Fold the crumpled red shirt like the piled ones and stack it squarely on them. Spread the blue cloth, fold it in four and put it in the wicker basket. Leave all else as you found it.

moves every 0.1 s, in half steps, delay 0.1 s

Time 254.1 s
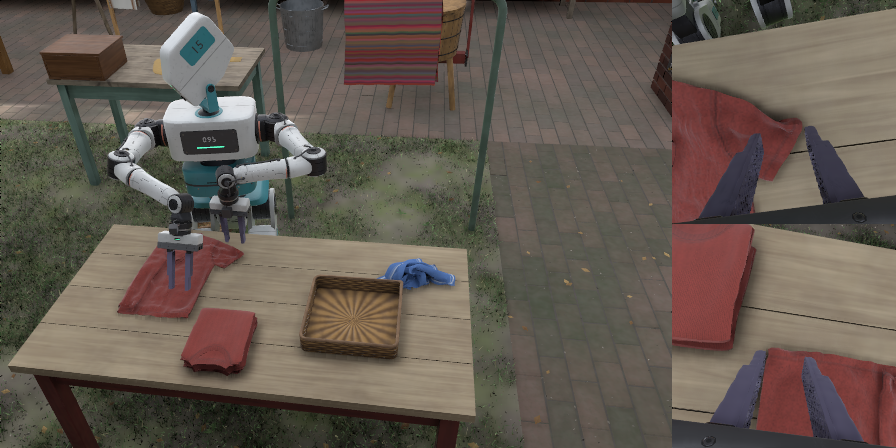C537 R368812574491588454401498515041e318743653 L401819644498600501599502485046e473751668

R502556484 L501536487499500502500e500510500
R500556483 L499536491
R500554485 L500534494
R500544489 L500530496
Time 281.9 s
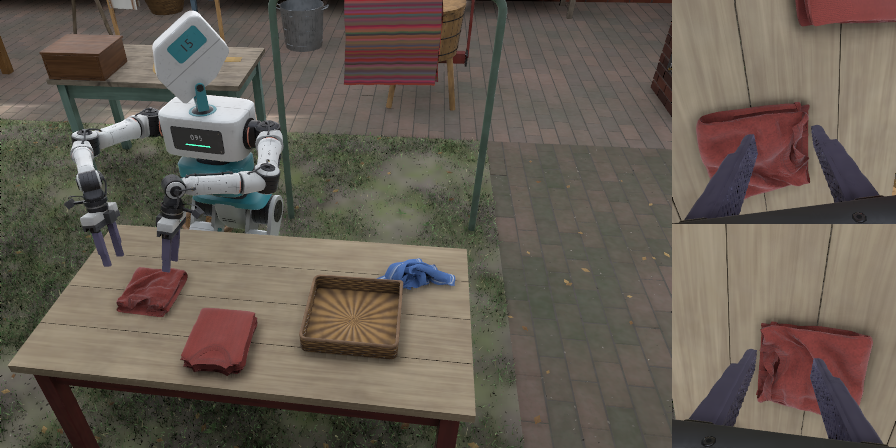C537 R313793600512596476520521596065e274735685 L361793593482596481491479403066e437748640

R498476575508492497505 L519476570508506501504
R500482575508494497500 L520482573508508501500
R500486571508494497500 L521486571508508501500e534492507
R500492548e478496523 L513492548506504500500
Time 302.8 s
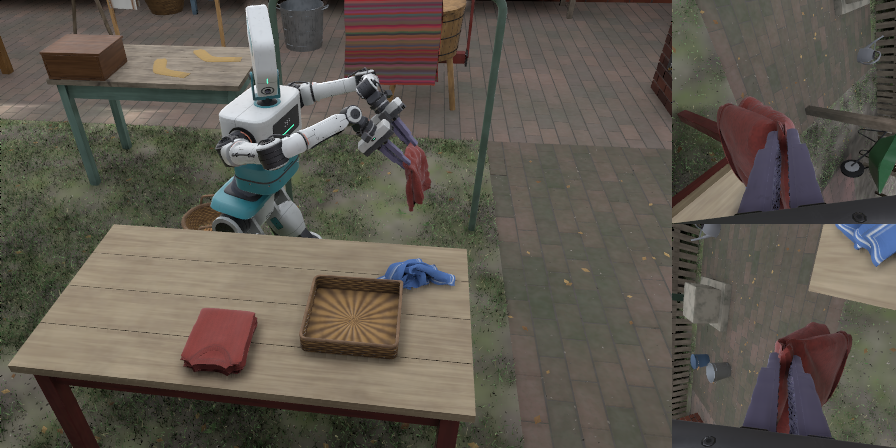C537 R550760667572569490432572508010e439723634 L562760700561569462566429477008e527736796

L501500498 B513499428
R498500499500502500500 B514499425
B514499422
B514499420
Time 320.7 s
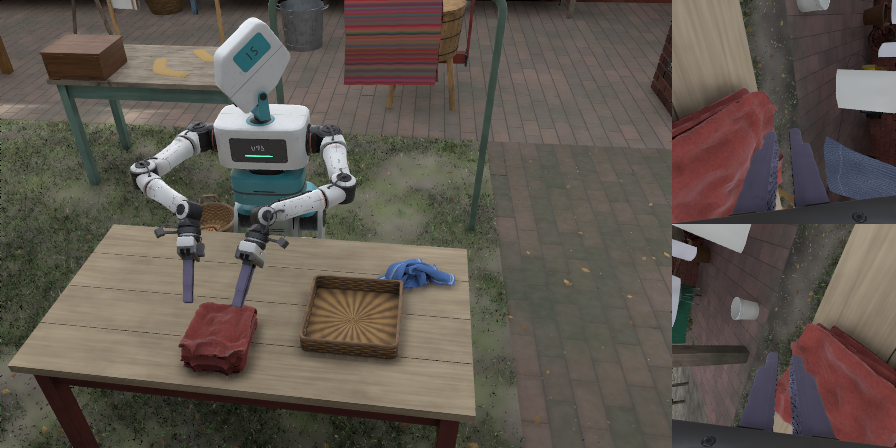C537 R386787540504561421489579561013e334749650 L422787535474561426491422439013e497754632

L498500499
hold
hold
R501500498 B500500503
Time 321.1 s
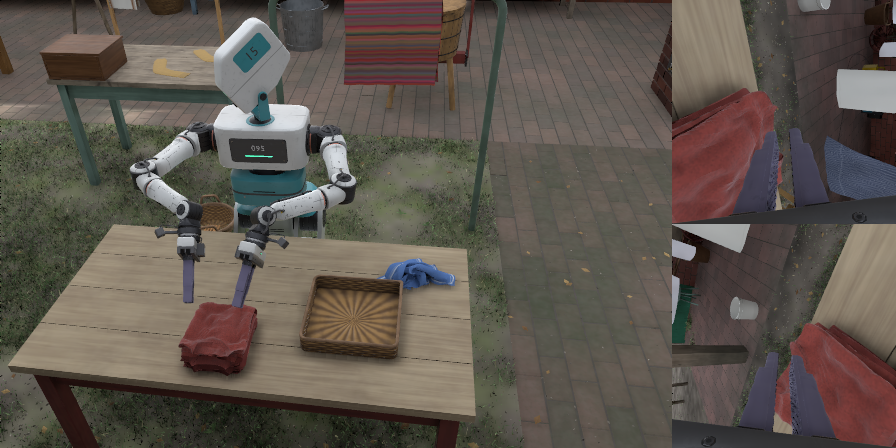C537 R386787540504561421489579561013e334749650 L421787535474561426491422438013e497754632

B499500510
B498500521
L504500500 B498500533
R504500501 B498500544
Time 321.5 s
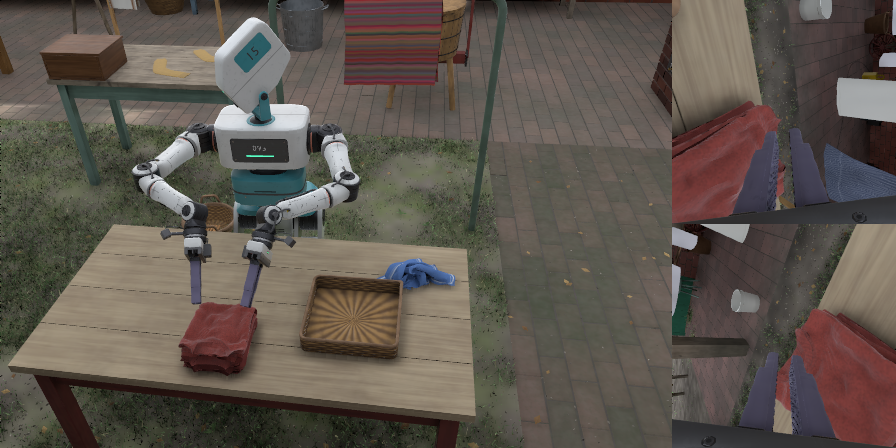C537 R401787538510561422484579560013e339749645 L437787535480561424496422438013e503754637

B497500553
R503500499 L502500501 B496500560
B495500566
R502500501 B495499572
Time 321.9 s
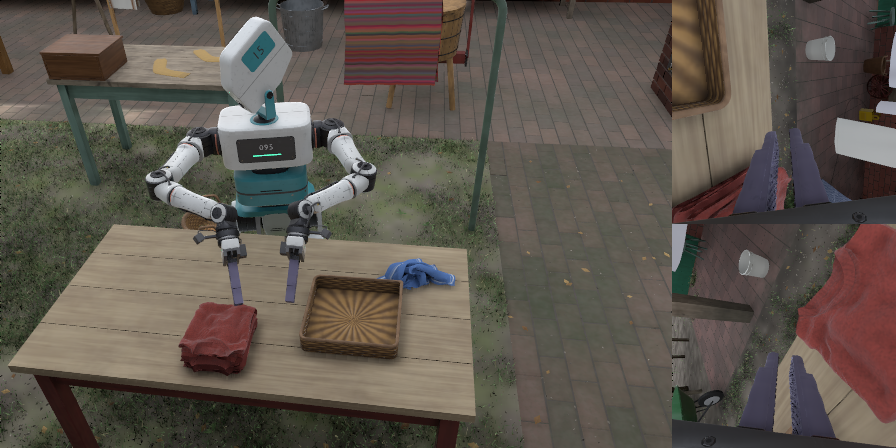C537 R433787538523561424475579556013e356749632 L468787541492561421506422438013e518754654

B495499575
B495500577
B495500577
R502498501 L502500501 B495500575
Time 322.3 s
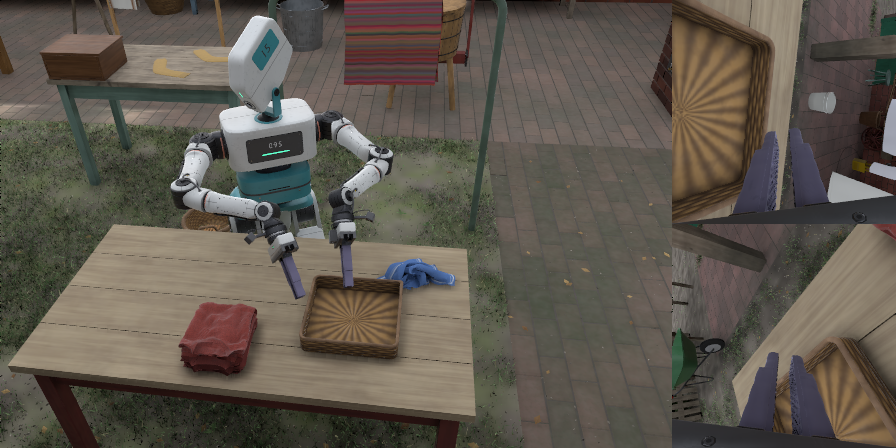C537 R482787549542561433461579548013e380749620 L516787561513561422522422442013e533754680

B495499571
B496499566
R498500499 B497500560
L498500499 B497500552
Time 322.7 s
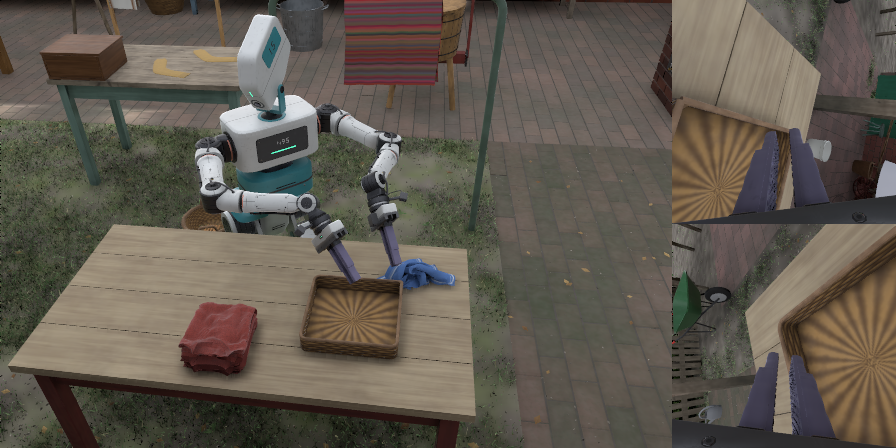C537 R517787565554561442452579539013e404749615 L547787584528561426533422447013e540754704

R498500499 B497500542
B498500532
L497500497 B499500522
R499502497 B499500510
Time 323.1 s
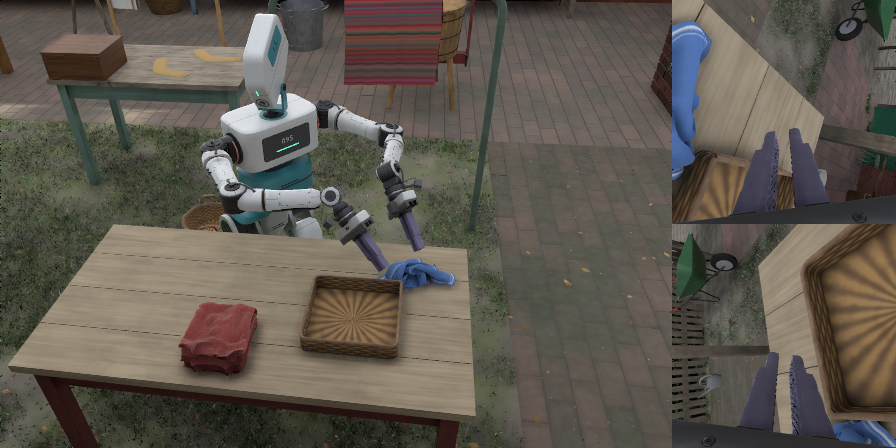C537 R530787574559561447449579535013e415749614 L558787595534561429537422450013e542754717

R497500497 L497500497
R496500499
hold
hold
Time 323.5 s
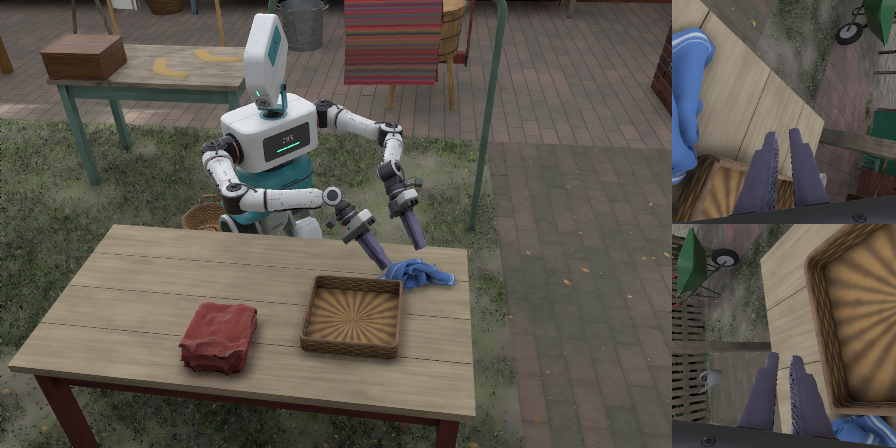C537 R530787574559561447449579535013e415749614 L558787595535561429537422450013e542754717

hold
hold
R484500509508500497500 L495500502502496505500
R467500519515500495504 L490502504503492510503
R454502523520502493500 L484500507504492510500
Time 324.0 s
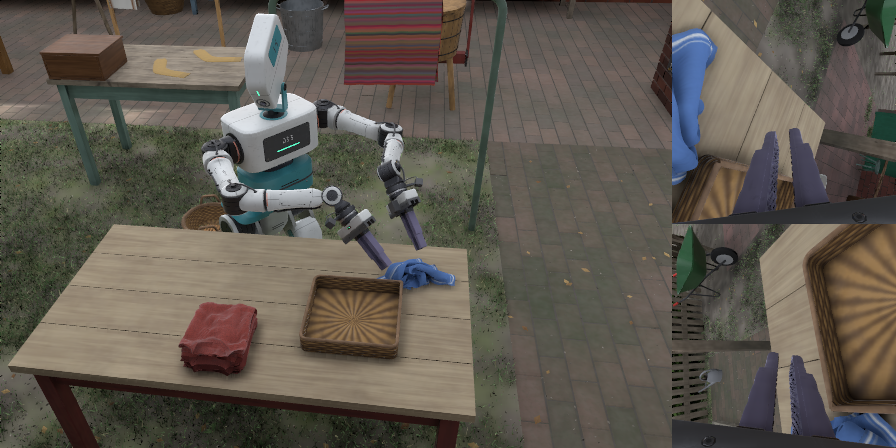C537 R526787576560563451451578539013e411749612 L557787596535563431542424451013e541754717

R453502526523500492506 L486504509506490513504
R447502530525500491500 L484506509507488516500
R442502533528500490503 L479508509508488518500
R436504535530502489500e422508490 L478510513508486518500
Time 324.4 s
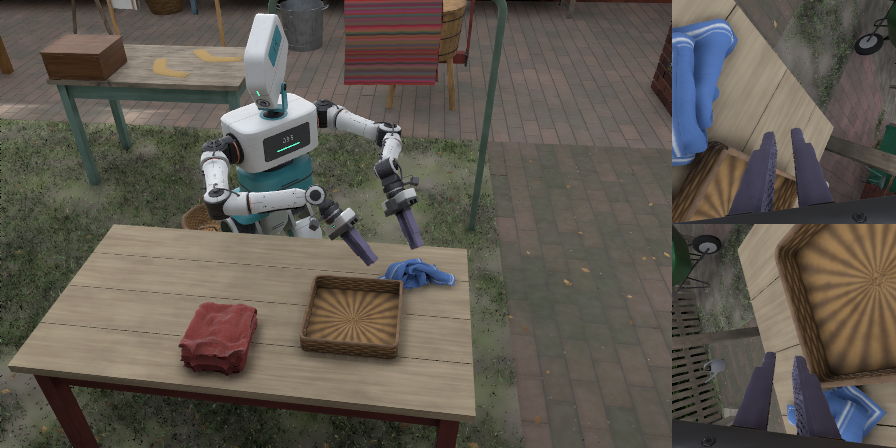C537 R516787581564566461456574551022e396752609 L554788597533569436552430451017e539752714

R434502536530502489503e416506494 L478514513508486518504
R431502539532500489500 L476516512507486520500
R428504540535500488504 L473518513509484521500
R427502542536500486500 L471520514509484521500
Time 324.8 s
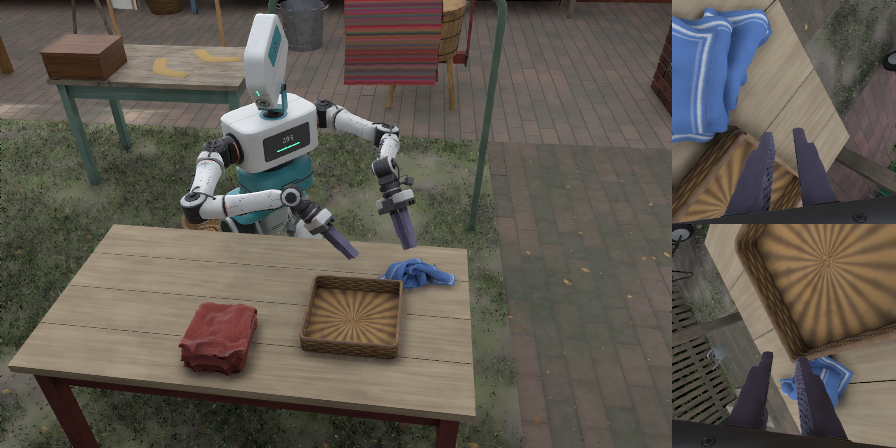C537 R501788590570567476463563568029e377754609 L549791600528578444567442454021e537752711

R425504541536500486503 L471520514509484521504
R425504541535500488500 L473524515509484521500
R425502541535500488503 L471526514509484521503
R427502542536500486500 L470530516508482523500
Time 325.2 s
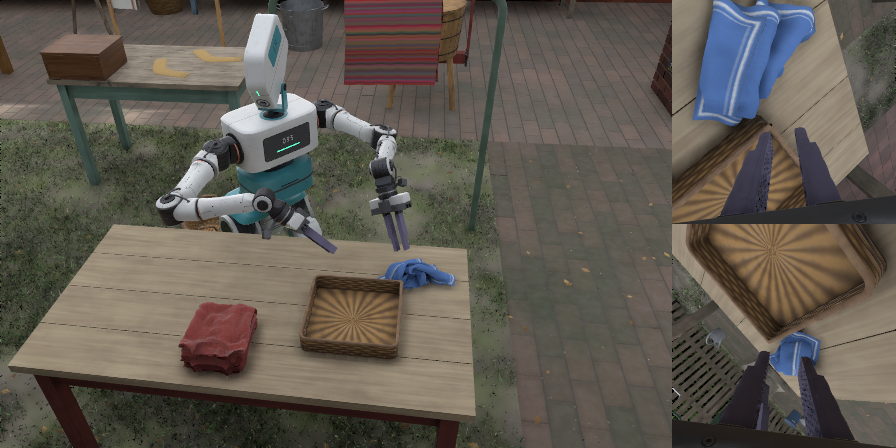C537 R485789599577564492469547583035e357757615 L543796603522585453581457460028e534753709

R427504542536500486503 L468532515509482525500
R430504541535500488500 L471540514510482523500
R433502538532500489503 L469546513510482523505
R436502535530500489500 L469548513510482523500
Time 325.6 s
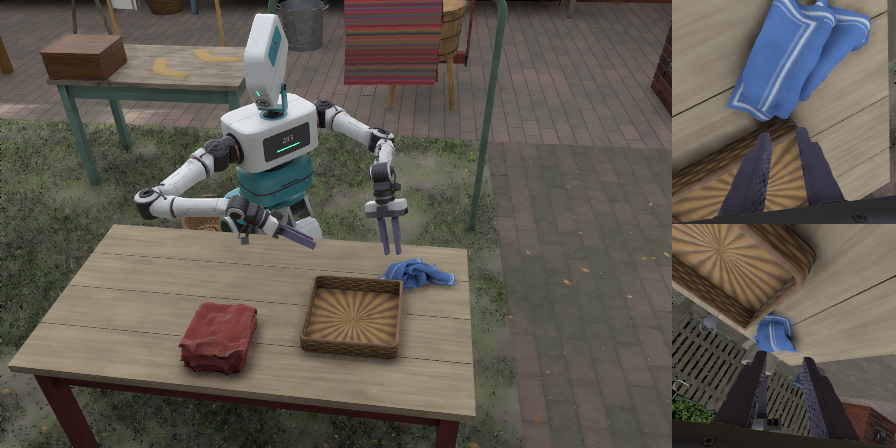C537 R469789608583556507474527593041e339756625 L536804607512591461592475469033e532757706

R440502532528500490500 L473548515509484521500
R445502530525500491500 L473548513508486518500
R451500530523500490504 L475546509506486517503e496514499
R457500528523498492500 L477540508507488516500e494514500
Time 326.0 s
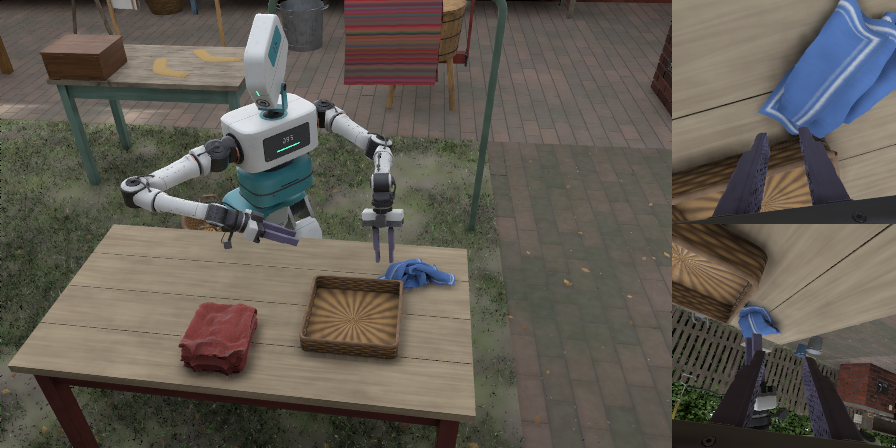C537 R456790615587547517476510597045e328751635 L529815610501595468598492480036e530761705

R463502522517498494500 L483534510506492513500
R478500511510500496500 L489522506503496508500
L497506501
hold
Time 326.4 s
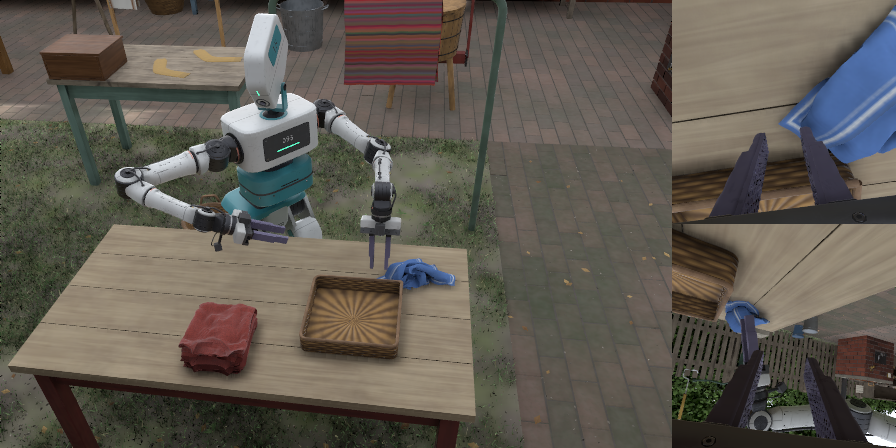C537 R449789619589540521476500597045e324748640 L526821611496596471599500485036e529764705

hold
L497510497
L493522495
L493530495
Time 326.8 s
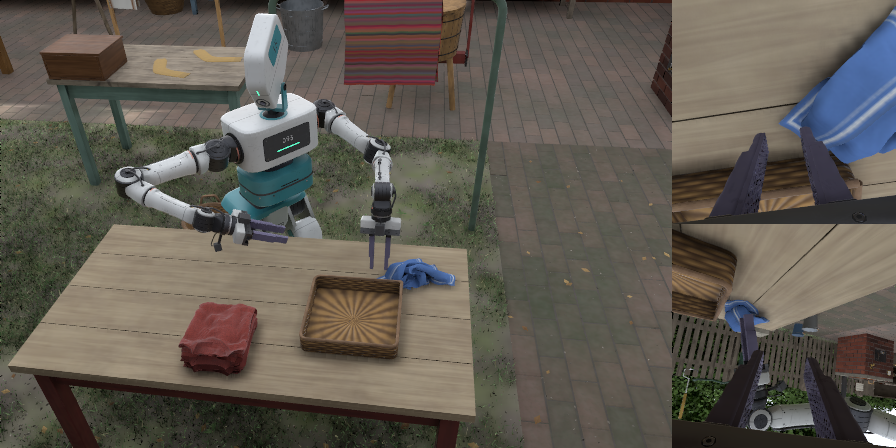C537 R449790619589541522476500597045e325748639 L526822611496596471599500485036e528765705

L494530493
L496528494
L500524496
L501520496
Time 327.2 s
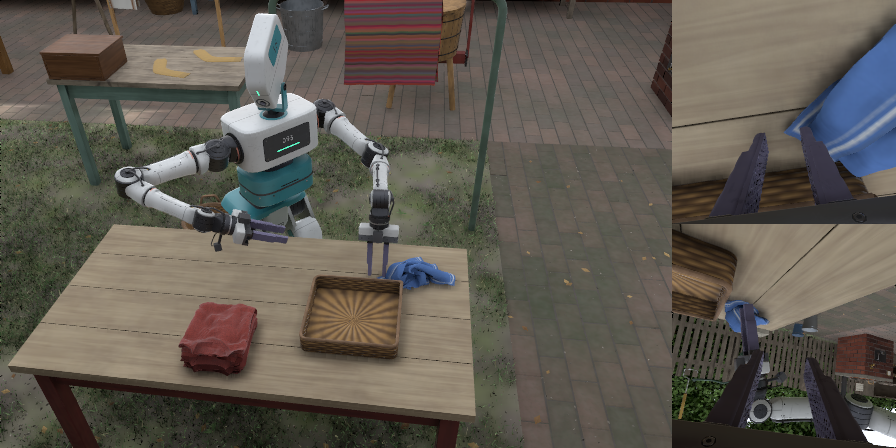C537 R449790619589541522476500597045e325748639 L525829609496596471599500485036e526768704

L503516497
L503510499
L504508500
L504508500500498500495
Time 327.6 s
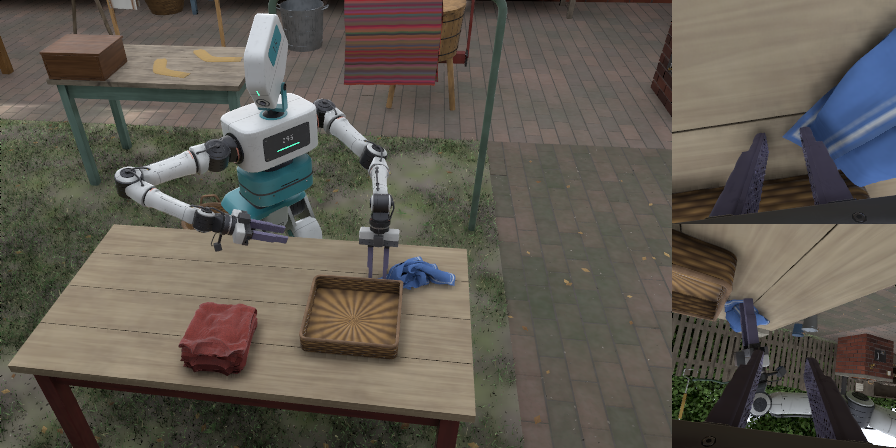C537 R449789619589541522476500597045e325748639 L525831609496596471599500485036e526768703

hold
hold
hold
L499508502501500503496
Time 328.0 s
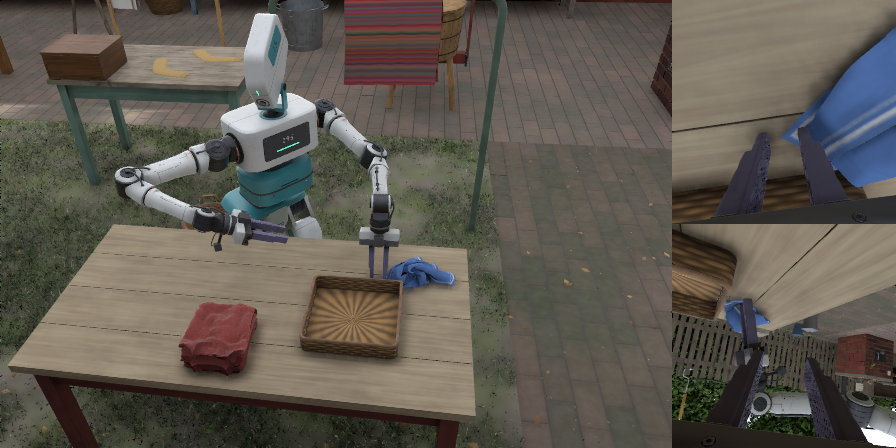C537 R449790619589541522476500597045e325748639 L525831609497596471599499486031e526768703

L502508501
L504508501501500503495
L504508501
L504508501502500501495
